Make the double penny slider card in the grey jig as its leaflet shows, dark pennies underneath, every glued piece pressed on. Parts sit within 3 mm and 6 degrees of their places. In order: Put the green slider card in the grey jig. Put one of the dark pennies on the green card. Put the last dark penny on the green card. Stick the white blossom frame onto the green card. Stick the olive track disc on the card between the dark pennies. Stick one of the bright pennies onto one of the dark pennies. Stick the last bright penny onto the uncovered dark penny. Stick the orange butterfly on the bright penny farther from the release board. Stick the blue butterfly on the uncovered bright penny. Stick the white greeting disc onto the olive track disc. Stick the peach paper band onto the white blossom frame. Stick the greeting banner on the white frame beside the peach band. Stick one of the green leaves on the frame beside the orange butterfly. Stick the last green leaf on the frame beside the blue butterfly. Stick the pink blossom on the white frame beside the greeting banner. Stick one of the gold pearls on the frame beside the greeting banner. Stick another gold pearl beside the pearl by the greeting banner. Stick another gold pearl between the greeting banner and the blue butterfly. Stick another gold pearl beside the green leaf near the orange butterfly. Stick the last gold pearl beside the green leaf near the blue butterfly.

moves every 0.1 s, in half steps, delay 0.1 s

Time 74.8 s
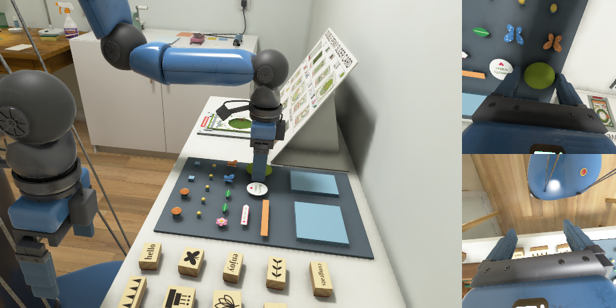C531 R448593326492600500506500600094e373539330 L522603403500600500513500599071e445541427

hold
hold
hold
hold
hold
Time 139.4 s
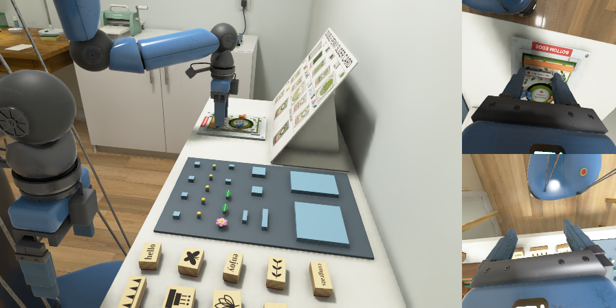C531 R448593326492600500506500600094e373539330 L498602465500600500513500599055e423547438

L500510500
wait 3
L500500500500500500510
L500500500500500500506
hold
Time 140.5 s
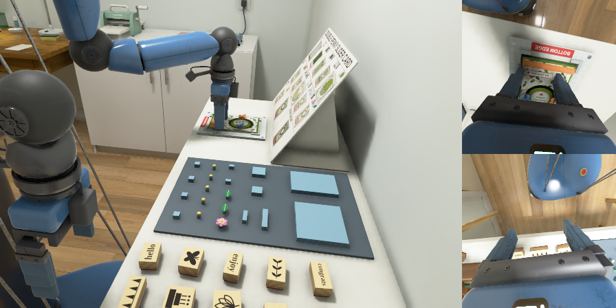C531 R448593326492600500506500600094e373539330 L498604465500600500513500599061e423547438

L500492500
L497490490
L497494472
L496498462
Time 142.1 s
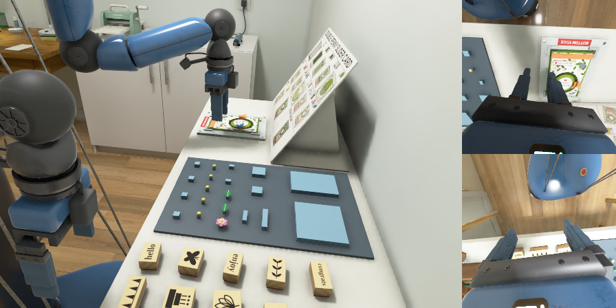C531 R447593326492600500506500600094e373539330 L497589446502600501533499594022e418547436

L505474436499536498500
L506480438499536498500
L507486440500536500500
L507488440500536500500
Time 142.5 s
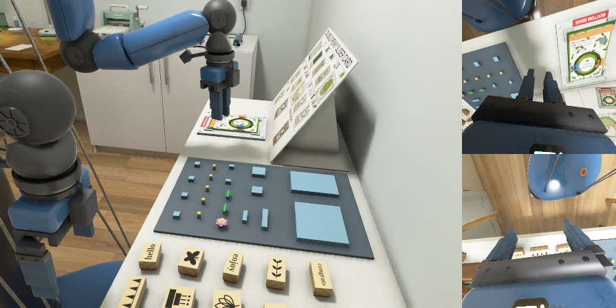C531 R448593326492600500506500600094e373539330 L498584432504600500558498581022e419547436

L505492441499536498500
L503494442499536498500
L503496442500536500500
L506496443500536500500
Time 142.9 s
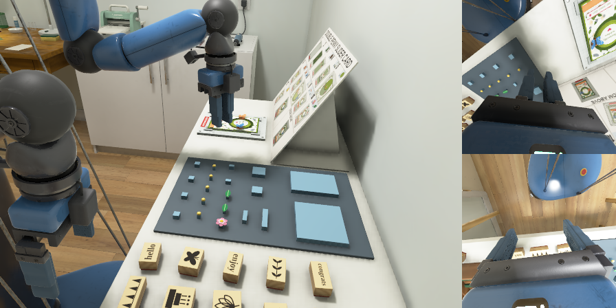C531 R448593326492600500506500600094e373539330 L499582419504600500579497562022e422547435

L506498443500536500500
L505500441500536500500
L504502439498536501500
L504504439499534503500
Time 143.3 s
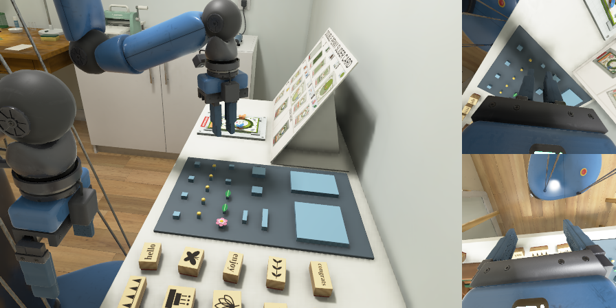C531 R448593326492600500506500600094e373539330 L501583405504600499593497537022e426546432

L508508437501534502500
L507514435501536502500
L507522433501536502500
L507532433501536502500
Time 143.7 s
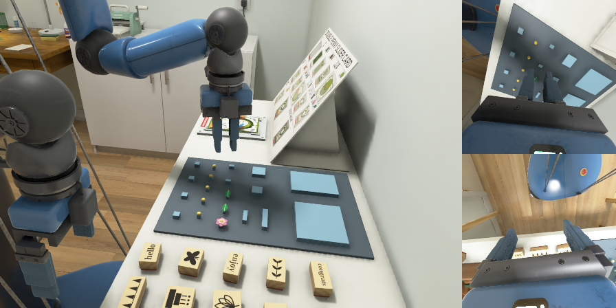C531 R448593326492600500506500600094e373539330 L502586391502600500599498511022e432545427

L508544439501532502500
L509554448499528503500
L505552466498520501500
L502544483500510500500
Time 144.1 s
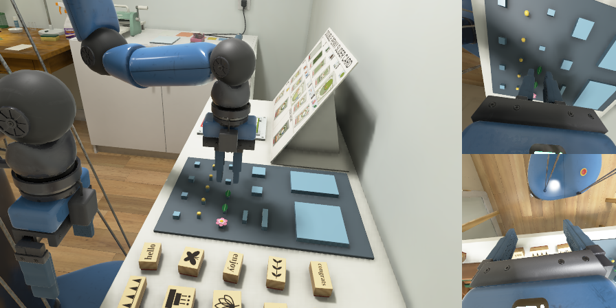C531 R448593326492600500506500600094e373539330 L504597379500600500599500489022e437543423

L502532495500504500500
L500522500
L498514501
L500508500
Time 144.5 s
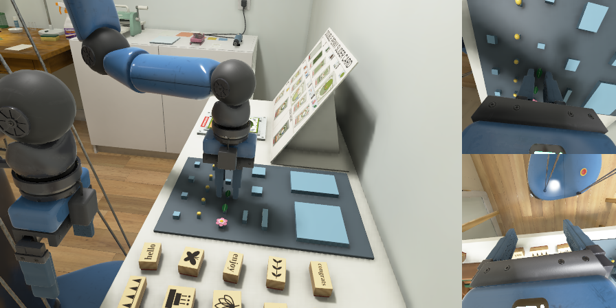C531 R448593326492600500506500600094e373539330 L504603379500600500599500487022e437543422

L500504500
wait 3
L500500500500500500485
hold
hold
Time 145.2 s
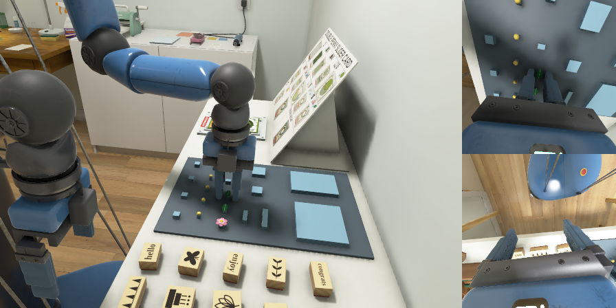C531 R448593326492600500506500600094e373539330 L504603379500600500599500487022e437543422

hold
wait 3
L500498500500500500497
hold
hold
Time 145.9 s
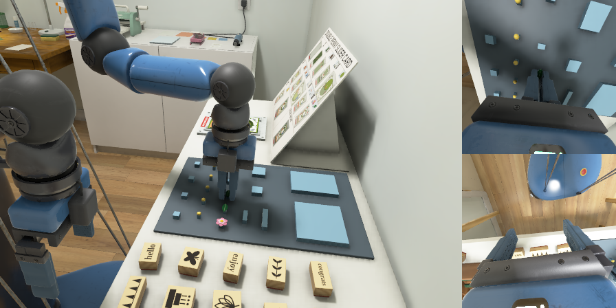C531 R448593326492600500506500600094e373539330 L504603379500600500599500488010e437543422

hold
L503478514500498500500
L506456533500496500500
L510454558501490502500
L514464583502484504500
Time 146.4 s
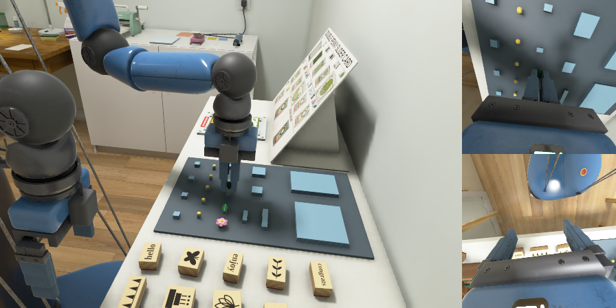C531 R448593326492600501506500600094e373539330 L505597384500600500599500490010e436544425

L519474596502482504500
L520482602502480504500
L519488605502476504500
L518490603502474504500
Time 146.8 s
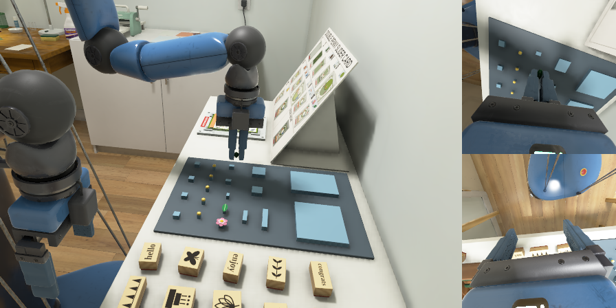C531 R448593326492600501506500600094e373539330 L509591405497600500600503505010e435545430

L520490602501472502500
L521490604503472501500
L521496604503472501500
L523504603502472499500
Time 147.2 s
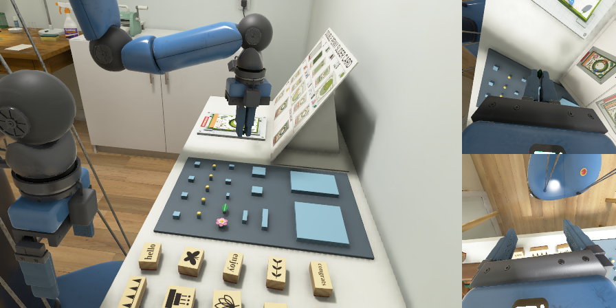C531 R448593326492600501506500600094e373539330 L513589428496600500597504526010e438544435

L524510605501474497500
L526514604501474497500
L525518602501476497500
L525520602503478496500
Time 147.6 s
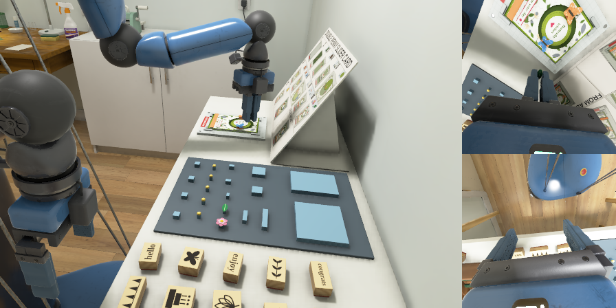C531 R448593326492600501506500600094e373539330 L518592451497600499589503545010e443543441

L523522594503482496500
L521526582503486496500
L515530558503492496500
L510532536502496499500
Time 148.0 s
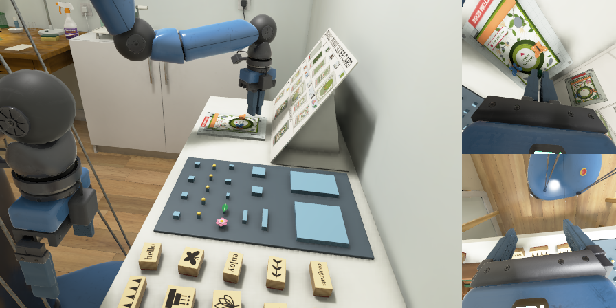C531 R448593326492600501506500600094e373539330 L523597471499600499583501556010e448540447

L507526517502498499500
L502520504
L499514498
L499508498
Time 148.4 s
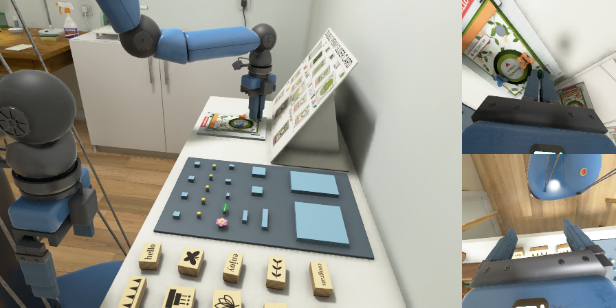C531 R448593326492600500506500600094e373539330 L524603474500600500582500557010e449540447

L500504500
hold
hold
L500500500500500500506
hold
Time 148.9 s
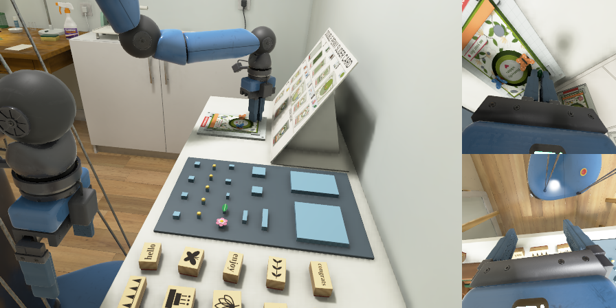C531 R448593326492600500506500600094e373539330 L524604474500600500582500557010e449540447

hold
hold
hold
L500494500
L501490502
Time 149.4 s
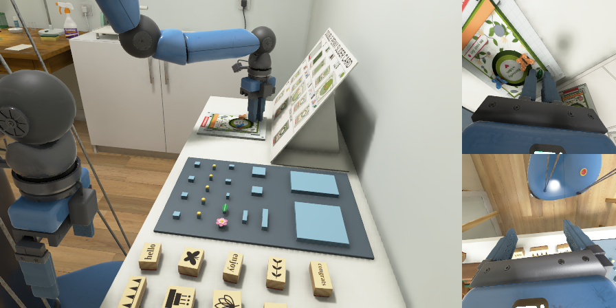C531 R448593326492600500506500600094e373539330 L524604474500600500582500557016e449540447

L511494508
L518500513
L514504509
L504506503
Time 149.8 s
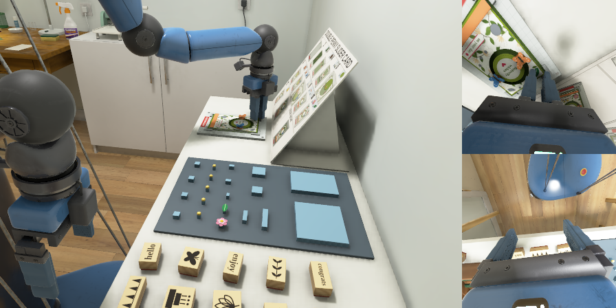C531 R447593326492600500506500600094e373539330 L526603476500600500582500557016e452539449

L500504500
hold
hold
hold
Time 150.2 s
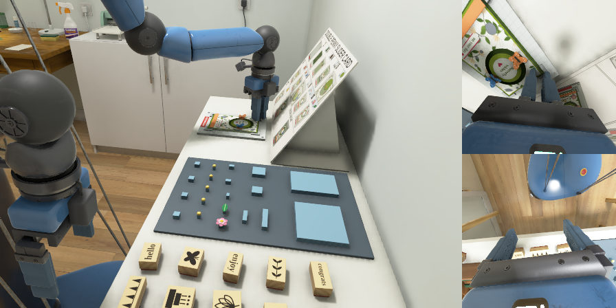C531 R447593326492600501506500600094e373539330 L527603476500600500582500557016e452538449

L502476495500494500506
L503450485501488497500
L507434467502480495500
L508432451500472496500
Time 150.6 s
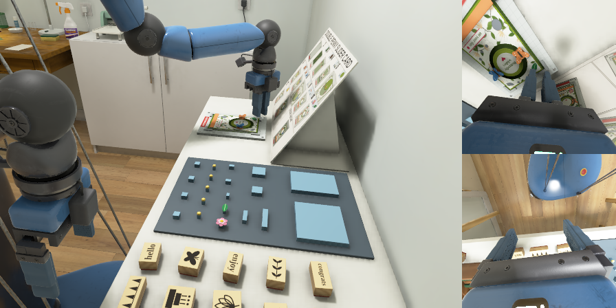C531 R448593326491600500506500600094e373539330 L527596474501600500578499562021e450539447

L512440442499466494500
L514450436499464494500
L512460437498464496500
L511466440496464497500
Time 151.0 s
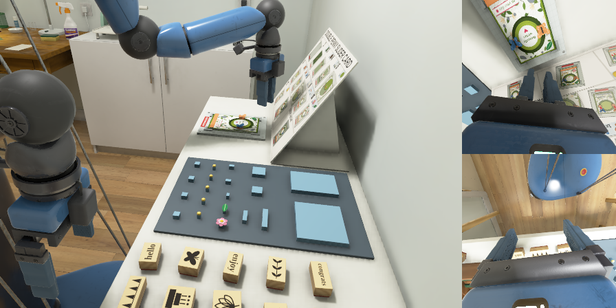C531 R447593326492600500506500600094e373539330 L530583460506600501560495580022e450540443

L512472442495464496500
L513474443495464496500
L511476444496464497500
L509478443496464497500
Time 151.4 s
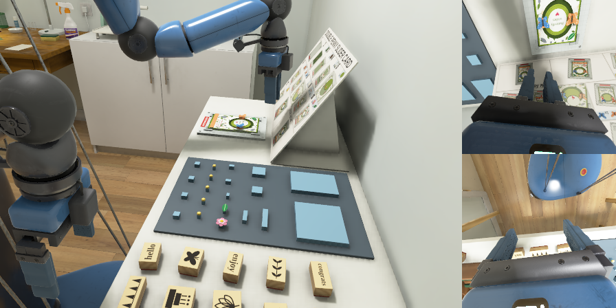C531 R448593326492600500506500600094e373539330 L533577447509600501535496594022e451540439

L507480444495464498500
L505480445495464498500
L502482444495466498500
L500486444495466498500
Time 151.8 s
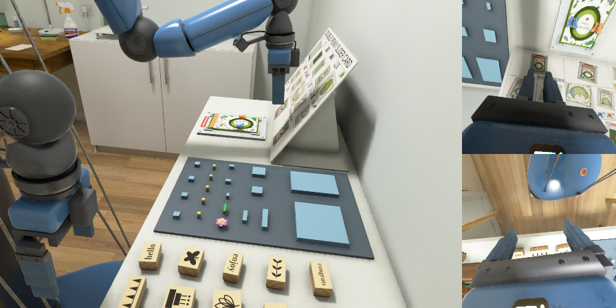C531 R448593326492600500506500600094e373539330 L534573435510600500508499600022e452539435

L498488445495464498500
L494490446493464499500
L492492446494464501500
L487496446494464501500
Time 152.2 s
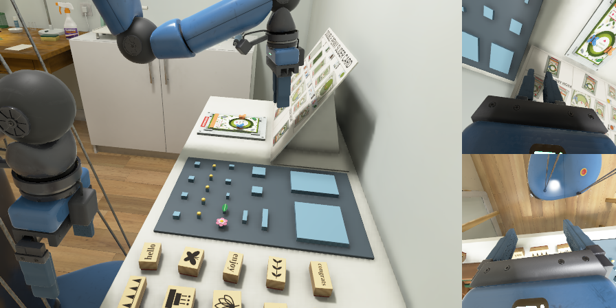C531 R448593326492600500506500600094e373539330 L533570423511599499480503598022e452539431

L484498445494464501500
L480502445494464501500
L476504447495464503500
L473508449495464503500
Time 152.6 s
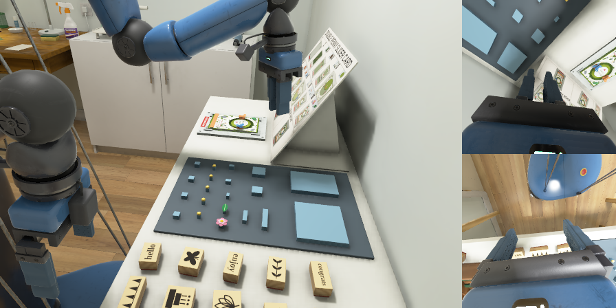C531 R448593326492600500506500600094e373539330 L529570410511599498454507588022e450540428

L471512450495464503500
L469514451495464503500
L468514449495466503500
L467516447496466505500
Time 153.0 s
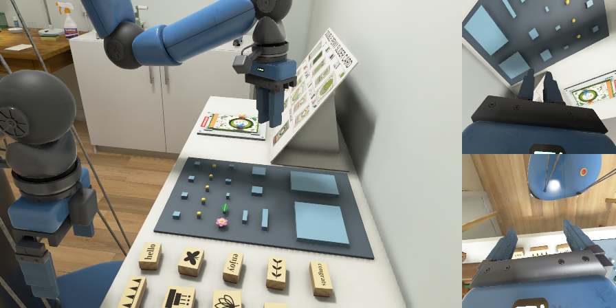C531 R448593326492600500506500600094e373539330 L523573399509600497431509572022e446541425

L466520448498464505500
L466524448498464505500
L465528446497464504500
L462534445498464505500
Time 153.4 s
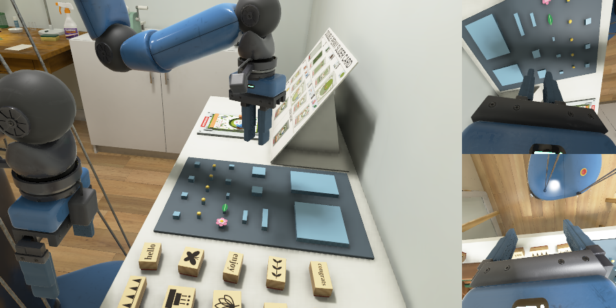C531 R448593326492600500506500600094e373539330 L515578387506600497414507550022e442542422

L459542445498464505500
L459552447498464505500
L461560453501468506500
L470564461503474505500
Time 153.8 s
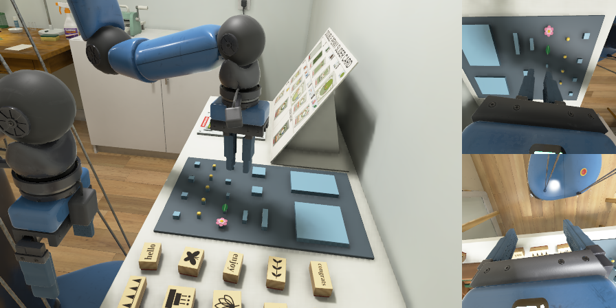C531 R448593326492600500506500600094e373539330 L506588375503600499403503525022e439542420

L482556475502482504500
L490546489499488503500
L495532496
L497522499
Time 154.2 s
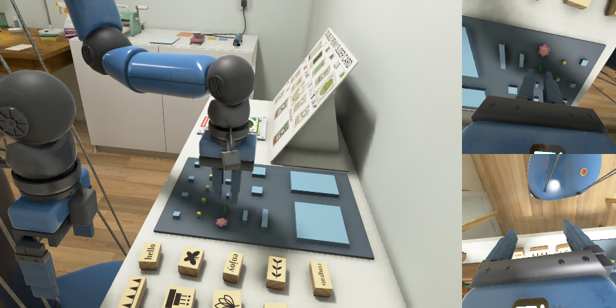C531 R448593326492600500506500600094e373539330 L503600370500600500401500512022e439542418

L500512500
L500508500
hold
hold
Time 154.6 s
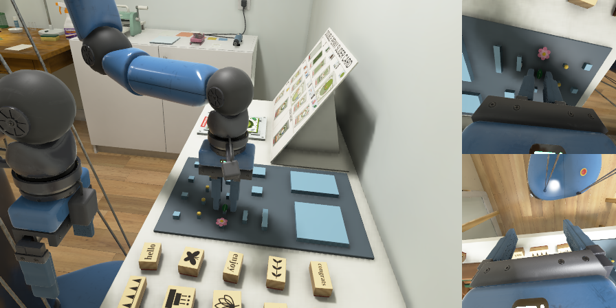C531 R448593326492600500506500600094e373539330 L503603370500600500401500512022e439542418

hold
L500500500500500500485
hold
hold
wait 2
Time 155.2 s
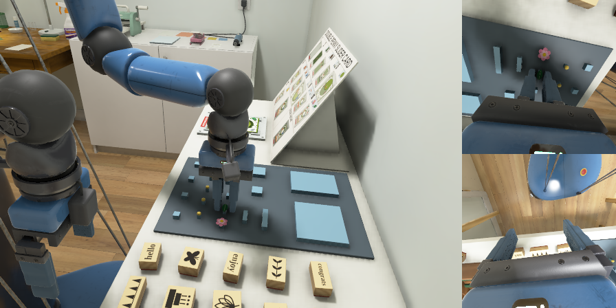C531 R448593326492600500506500600094e373539330 L503603370500600500401500512010e439542418

hold
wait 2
L503476510500502500500
L505454522500504500500
L507450548500510500500
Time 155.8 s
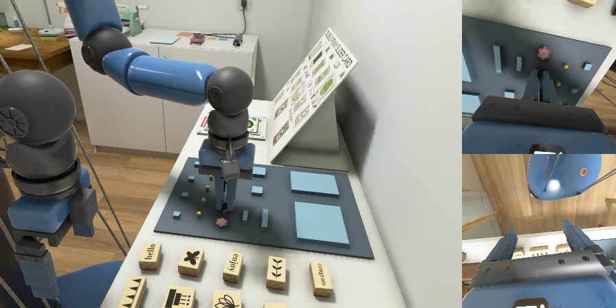C531 R448593326492600501506500600094e373539330 L503599372500600500401500513010e439542420

L513456572500514500500
L516466586500518500500
L518478594502522499500
L520486598503524501500
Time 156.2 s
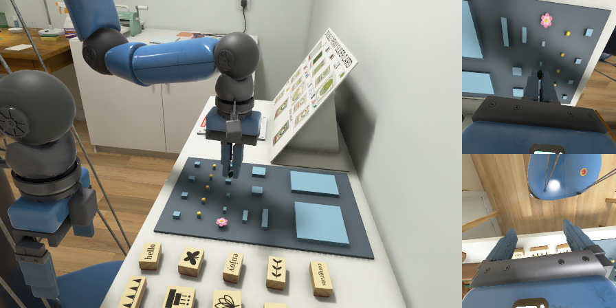C531 R447593326492600501506500600094e373539330 L506591388500600499403501525010e436544426

L521490600501526502500
L523496599500528500500
L523500599502528499500
L523504599502528499500
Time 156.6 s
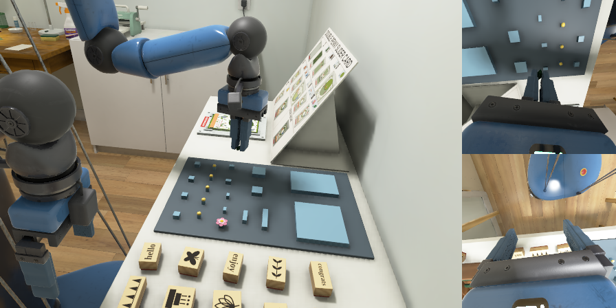C531 R448593326492600501506500600094e373539330 L511589410500600499410500544010e435545431

L523510599502528499500
L523514599503528501500
L522514597502526499500
L522516597500524500500
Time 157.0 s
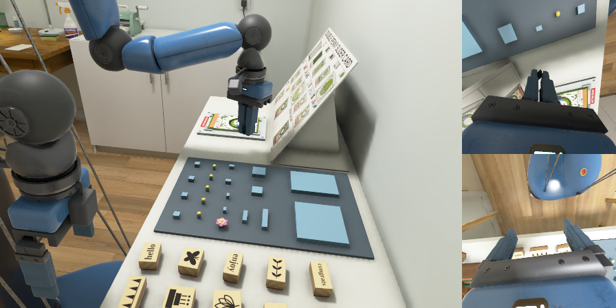C531 R447593326492600501506500600094e373539330 L516591432500600499422500562010e437544436

L523518594500522500500
L522522588502518499500
L517526575502514499500
L513528554502508499500
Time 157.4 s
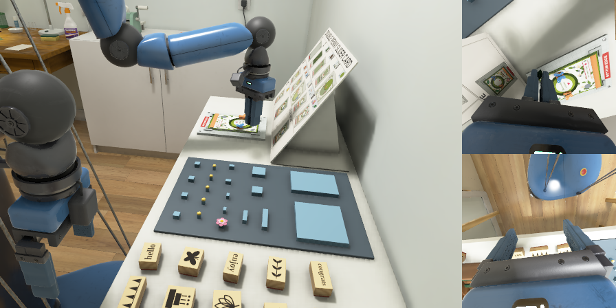C531 R448593326492600501506500600094e373539330 L520596452500600499432501574010e442543440

L508530532502504499500
L505526513
L502520504
L500514500
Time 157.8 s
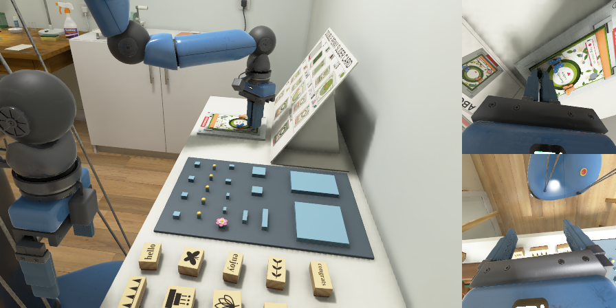C531 R448593326492600500506500600094e373539330 L522602458500600499435500576010e444542442

L499508498
hold
hold
L500500500
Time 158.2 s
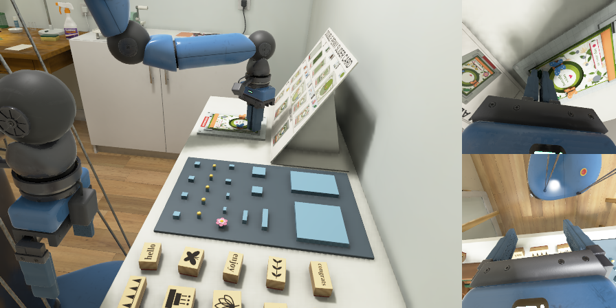C531 R448593326492600500506500600094e373539330 L522604458500600500435500576010e444542442

hold
L500500500500500500506
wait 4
L500494500
L502490499
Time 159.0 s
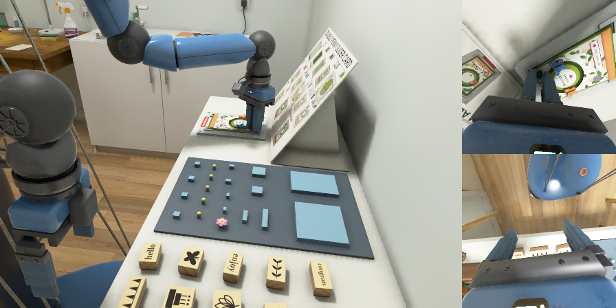C531 R448593326492600500506500600094e373539330 L522604458500600500435500576016e444542442

L509494491
L514500484
L511504487
L504506495
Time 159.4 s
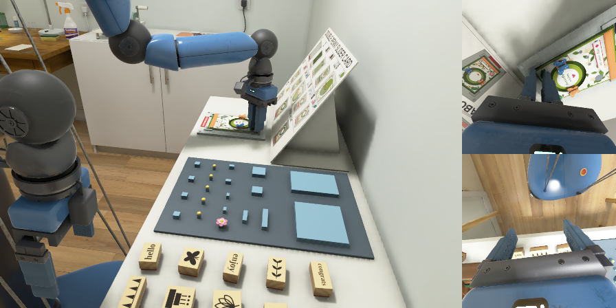C531 R448593326492600500506500600094e373539330 L524603456500600500435500576016e445542441

L500504500
hold
hold
hold
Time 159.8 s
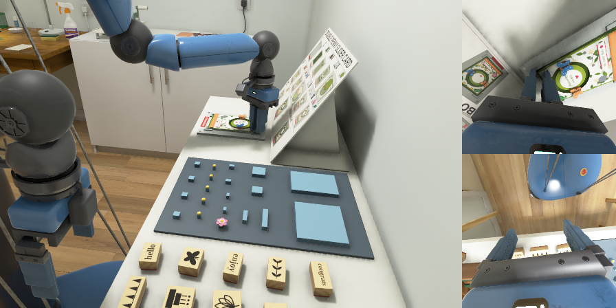C531 R447593326492600500506500600094e373539330 L524603455500600500435500576016e446542441

L496478488500502500516
L494456472
L489452445500504500500
L483460421501506502500
